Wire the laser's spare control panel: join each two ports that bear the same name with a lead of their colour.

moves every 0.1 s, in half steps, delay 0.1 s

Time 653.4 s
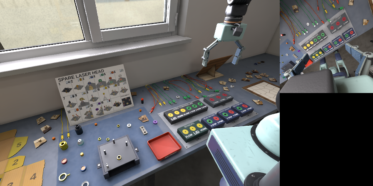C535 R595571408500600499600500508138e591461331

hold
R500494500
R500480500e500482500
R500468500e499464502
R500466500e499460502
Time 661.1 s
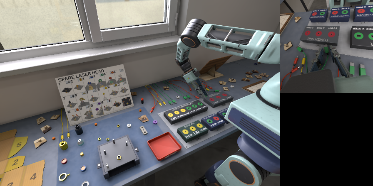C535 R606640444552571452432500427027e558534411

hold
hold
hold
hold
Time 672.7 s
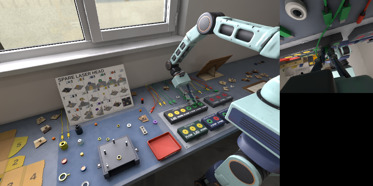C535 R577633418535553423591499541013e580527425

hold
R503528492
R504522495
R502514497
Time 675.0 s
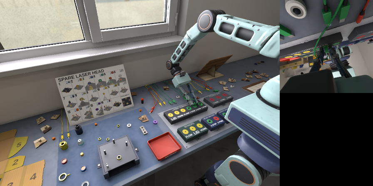C535 R577633418534555424591499541022e580525425

R497492510
R494482521500502497500
R498466533507504488500
R508452543518508473500
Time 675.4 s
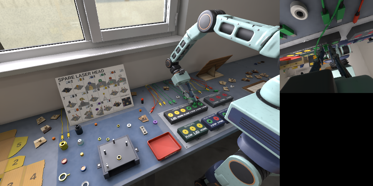C535 R576630421535555424592497540022e580525425

R527434550533514452500
R552426551547520438500
R572430554558524433500
R586446559565526434500
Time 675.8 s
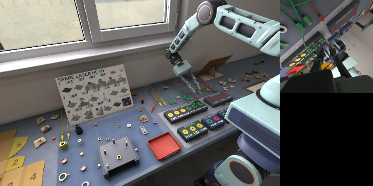C535 R585616432548559435586453521022e576515420

R592472561568526439500
R593492562574528445500
R594512561578530453500
R593528559581530458500
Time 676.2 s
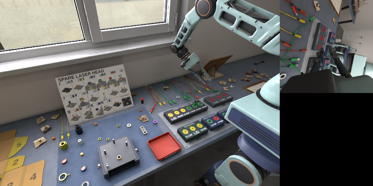C535 R605610444563563455556423470022e570507413

R589544554582530467500
R584554551585532473500
R573558542586534482500
R559560534583534489500
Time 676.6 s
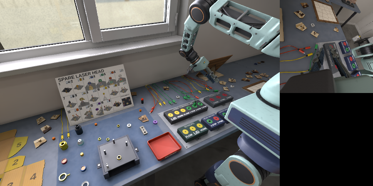C535 R624620455571567479524448418022e564510409

R546554525574530495500
R534548515560524500500
R520536507539514502500
R510526503522508501500
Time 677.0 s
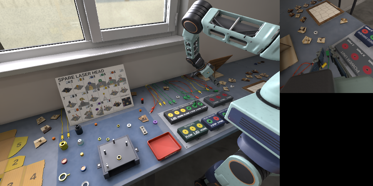C535 R633631460571571498503494400022e556518405

R503516502
R503508500
R504506501
R506504499
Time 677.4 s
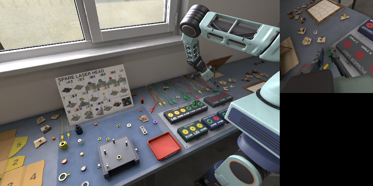C535 R634634460571571500500500400022e555522405

R503504500
hold
hold
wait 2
R500504497
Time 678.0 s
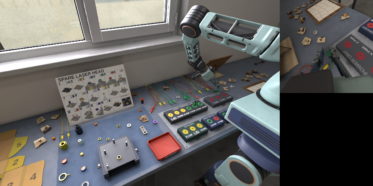C535 R634634460571571500501500400022e555522405

R498508496500502500500
R498512496
R498512499
R500512500
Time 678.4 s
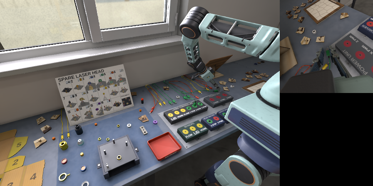C535 R634636459571571500500500400022e555523405

R500510500
R500512500
R500510500
R500510500
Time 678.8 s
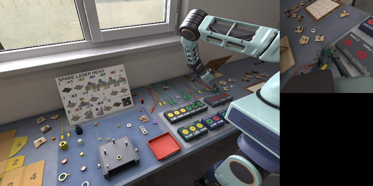C535 R634639459571571500500500400022e555526406

R497508500
R493504500
R488500499
R488502499
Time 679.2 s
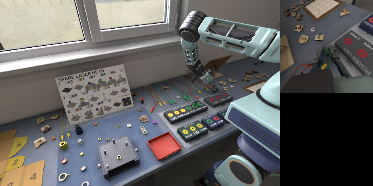C535 R633640459571571500500500400022e555527406

R490502503
R495502506
R498502509
R500502510
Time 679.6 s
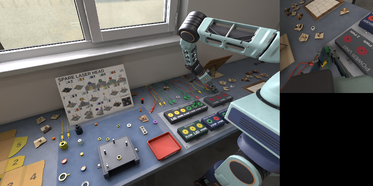C535 R631640460571571500500500400022e554527405

R500504507
R500506503
hold
R499504502
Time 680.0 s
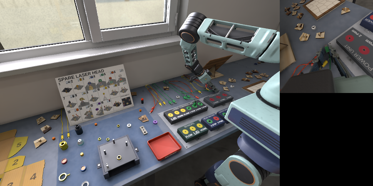C535 R631641461571571500500500400022e555528406

R500504500
R500508500
R500500500
hold
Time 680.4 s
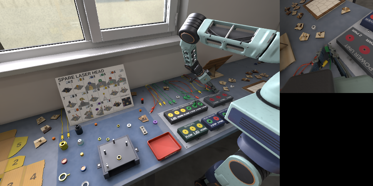C535 R631641461571571500500500400022e555529406

hold
hold
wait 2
R500500500500500500478
hold
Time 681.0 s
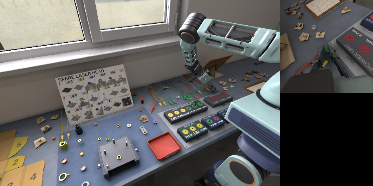C535 R631641461571571500500500400022e555529406

R500502500
hold
hold
hold
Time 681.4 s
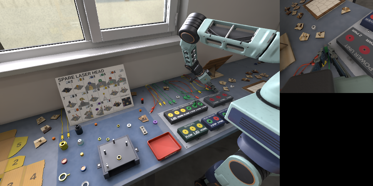C535 R631641461571571500500500400013e555529406

hold
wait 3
R500494500
R502484497
R503466490493496500500
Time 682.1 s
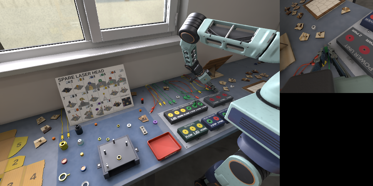C535 R631641461571571500500500400013e555528406

R504452478479490502500
R507446460452478504500
R512448444430466507500
R516456432414458515500
